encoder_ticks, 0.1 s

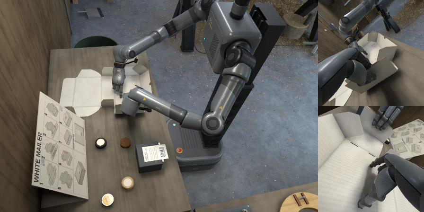R joints 34 25 -41 81 65 -61 -42, 576 -31 15, 1 2 -100, 23 97 2, 67, tips 17 -12 122, 28 100 125, 6 44 75, -13 41 67. L joints 28 52 -33 98 99 -69 -63, 522 163 96, 0 -16 -99, 0 99 -16, 0, tips 17 -38 123, 24 -52 125, 6 -53 124, -13 -53 122. Torso joints 710. Base. Camera 580 927 1105, -16 -59 -79, -99 13 10
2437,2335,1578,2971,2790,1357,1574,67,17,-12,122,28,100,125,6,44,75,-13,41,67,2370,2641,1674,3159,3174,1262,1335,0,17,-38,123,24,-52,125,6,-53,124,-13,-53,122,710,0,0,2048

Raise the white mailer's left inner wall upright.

2437,2327,1570,2944,2788,1366,1560,52,16,-5,123,28,88,127,6,43,75,-13,41,66,2423,2639,1629,3196,3126,1265,1427,0,18,-51,119,23,-46,123,6,-51,123,-13,-48,120,709,0,0,2048
